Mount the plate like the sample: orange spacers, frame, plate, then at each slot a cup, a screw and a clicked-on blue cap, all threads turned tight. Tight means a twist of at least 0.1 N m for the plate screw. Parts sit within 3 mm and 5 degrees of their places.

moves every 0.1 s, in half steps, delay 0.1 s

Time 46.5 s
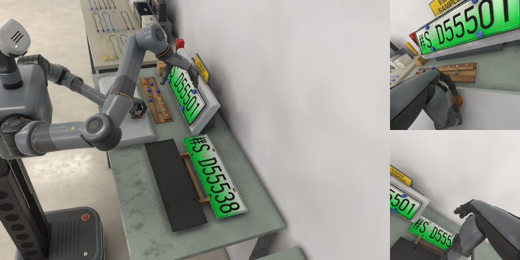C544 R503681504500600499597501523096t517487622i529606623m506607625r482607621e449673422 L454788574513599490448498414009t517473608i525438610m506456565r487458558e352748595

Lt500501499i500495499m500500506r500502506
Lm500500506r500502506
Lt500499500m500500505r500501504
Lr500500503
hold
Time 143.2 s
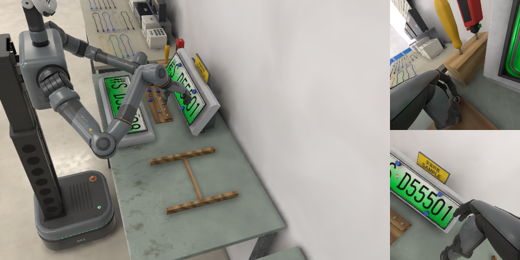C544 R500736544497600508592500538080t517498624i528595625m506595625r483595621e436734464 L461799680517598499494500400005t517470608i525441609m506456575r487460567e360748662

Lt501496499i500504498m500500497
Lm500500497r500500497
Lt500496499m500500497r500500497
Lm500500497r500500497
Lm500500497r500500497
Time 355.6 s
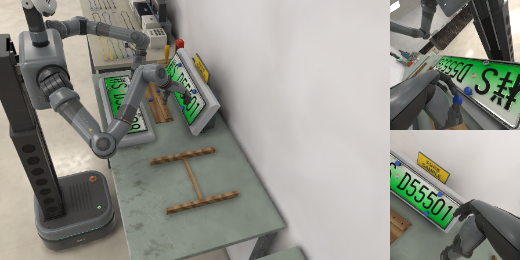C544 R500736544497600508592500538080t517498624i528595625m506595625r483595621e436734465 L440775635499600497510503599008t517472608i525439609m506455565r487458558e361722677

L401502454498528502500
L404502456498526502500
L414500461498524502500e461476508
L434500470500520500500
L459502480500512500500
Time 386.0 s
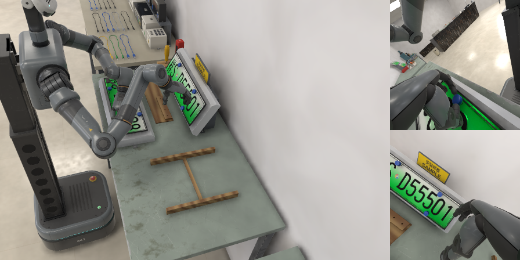C544 R500736544497600508592500538080t517498624i528595625m506595625r483595621e436734465 L430784562498600496505504600013t517475607i526436610m506455565r487458558e382740659

L500494500m500501507r500501506
L500488500i500500499m500500506r500501505
L500484500t500495500i499506499m500500505r500500504
L498486502
L498490502502500498500
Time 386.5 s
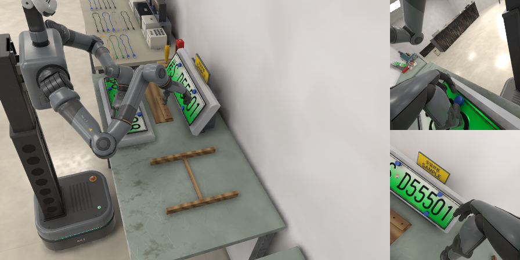C544 R500736544497600508592500538080t517498624i528595625m506595625r483595621e436734465 L430782562498600496505504600011t517473607i526434609m506456573r487460565e382739659

Li499505500
Lt500499500
Lt500499500i499505500
Lt500497500
Lt500496500
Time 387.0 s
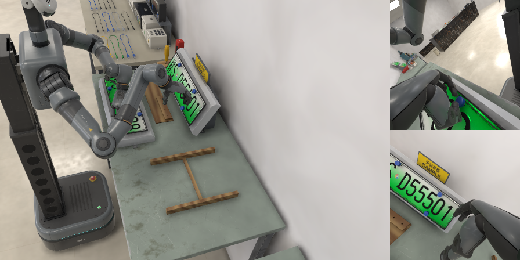C544 R500736544497600508592500538080t517498624i528595625m506595625r483595621e436734465 L430781562499600497505503600002t517469607i525443609m506456575r487459567e382739659

Lt500496500
Lt500500499i500501500
Lt501498499i500503499m500500499r500500499
L500504500t501500500i500501500m500500501r500501500
L498512498t500497499i500502499m500500499r500500499
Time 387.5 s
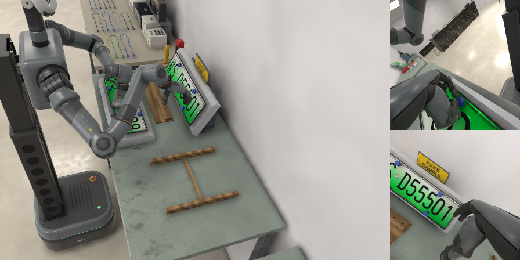C544 R500736544497600508592500538080t517498624i528595625m506595625r483595621e436734465 L430781562499600497505504600000t518465607i525446608m506456574r487459566e382739659

L498518498t499498501i500498501m500500501r500500501
L500520498
L500520500t500500501
L500526500i500498501
L500532500
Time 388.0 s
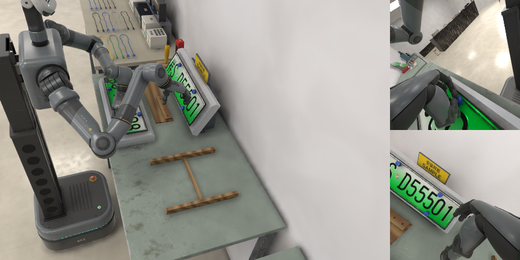C544 R499736544497600508592499538080t517498624i528595625m506595625r483595621e436734465 L430783562500600496506504600000t517462606i525446608m506456575r487460567e382740659

L500536498t500502502i500499501
L500538500t500499502i500501501m500500498r500500498
L500536500t501496501i500503500m500500497r500500497
Lt501495501i500504500m500500497
Lm500500497r500500497
Lm500500497r500500497
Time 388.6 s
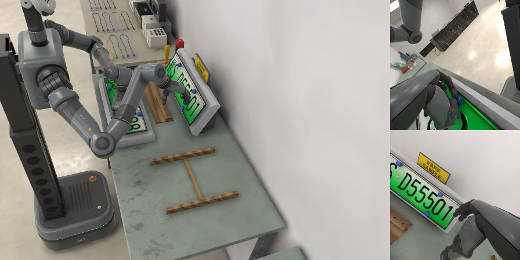C544 R499736544497600508592499538080t517498624i528595625m506595625r483595621e436734465 L430784562500600496506504600000t517464603i525446605m506456572r487459564e382740658

Lm500500497r500500497
hold
Lt500498503m500500497r500500497
hold
L502526506t500499504i500501502
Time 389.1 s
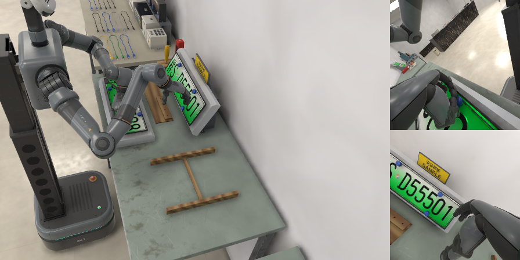C544 R499736544497600508592499538080t517498624i528595625m506595625r483595621e435734465 L430784561500600496506504600000t518460602i525448604m506456568r487459560e382740658

L502516506t499503505i500497504m500500503r500500503
L502504506t499507505i500493504m500500506r500501506
L502490504500500502500t499509505i501491504m500500506
L502482504t499510505i501491504m500500505r500500505
L500482502
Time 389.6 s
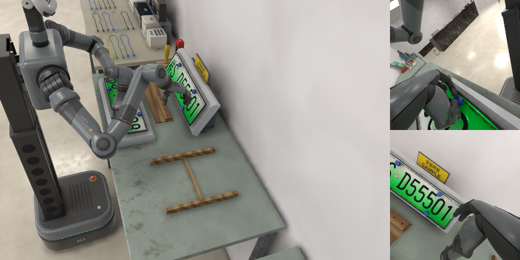C544 R500736544497600508592500538080t517498624i528595625m506595625r483595621e436734465 L430783562499600496506504600001t517466607i525441608m506456573r487460565e382740659

L498488502t500502500i500499500
L498494500
hold
Lt500499500
hold
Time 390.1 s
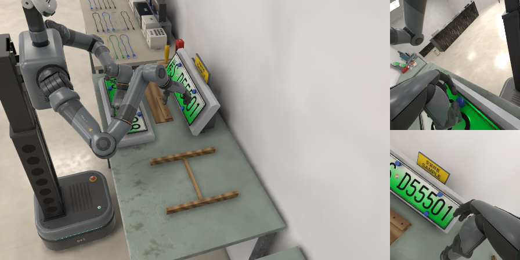C544 R500736544497600508592500538080t517498624i528595625m506595625r483595621e436734465 L430780562499600496506504600005t517469607i525438609m506456575r487460567e382739659

hold
L500482500t500503500i500497500
L500460506t500509500i501492500
L504446532t500514500i501487500
L508440561t500516504i501484504
L511440579t500517511i502483511
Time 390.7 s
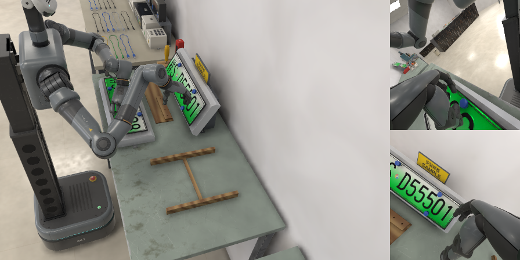C544 R500736544497600508592500538080t517498624i528595625m506595625r483595621e436734465 L430773565499600496506504600016t517477607i526431609m506456575r487460567e382735662

L511446589t500516515i501484515
L512452593t500518511i502483510
L512454593t500517505i501484504
L512452593t500514499i501487499
L512452593t500509498
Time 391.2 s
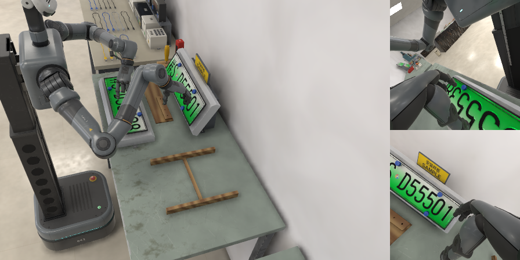C544 R500736544497600508592500538080t517498624i528595625m506595625r483595621e436734465 L433758588499600496506504600059t517504624i528401625m506456575r487460567e373725672

L512452595
L512452595
L514452593
L515454591
L511458581e489468509
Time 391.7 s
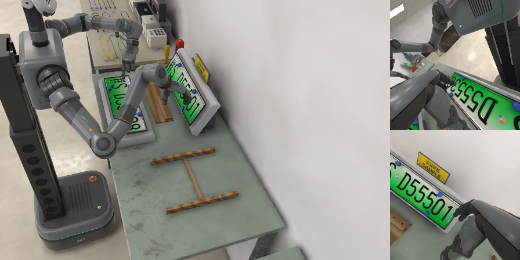C544 R500736544497600508592500538080t517498624i528595625m506595625r483595621e436734465 L437745614499600496506505600069t517513622i529399625m506456575r487460567e365716678

L508464569
L507474549
L504484528
L501494512
hold
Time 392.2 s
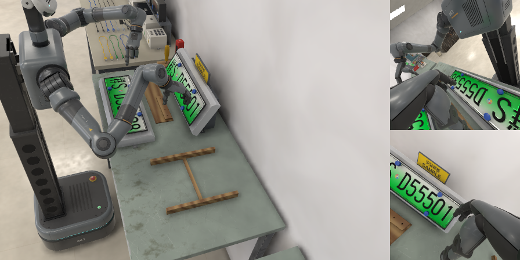C544 R500736544497600508592500538080t517498624i528595625m506595625r483595621e436734465 L439736630499600495506505600069t517513622i529399625m506456575r487460567e363711679

L500500500502498500500
hold
hold
hold
hold
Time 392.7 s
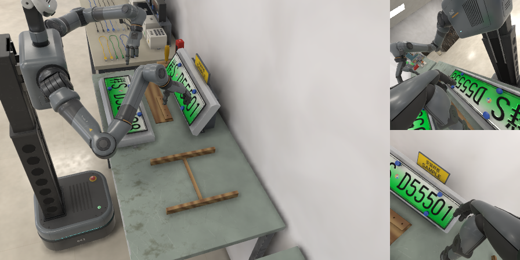C544 R500736544497600508592500538080t517498624i528595625m506595625r483595621e436734465 L439736630499600496505504600069t517513622i529399625m506456575r487460567e363711680

hold
hold
hold
hold
hold
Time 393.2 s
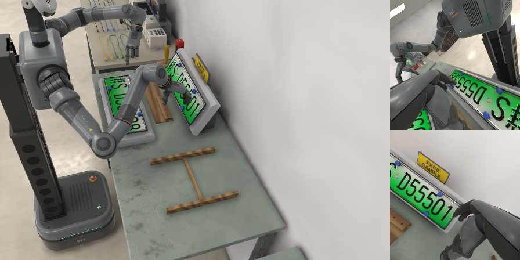C544 R500736544497600508592500538080t517498624i528595625m506595625r483595621e436734465 L439736630499600496505504600069t517513622i529399625m506456575r487460567e363711680

hold
hold
hold
hold
hold
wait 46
done
